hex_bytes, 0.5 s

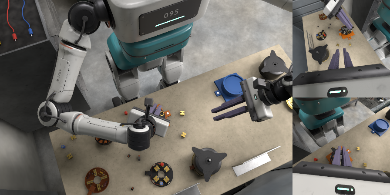R 52 855 303, 24 76 60, 93 0 -37, 7. L 254 786 257, -64 77 -9, -14 0 99, 17. Base. Camera 1788, 1 93 37, 100 -1 0

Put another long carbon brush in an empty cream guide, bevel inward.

7BC8078528157F480DFFF800800800800800800DEA800800800
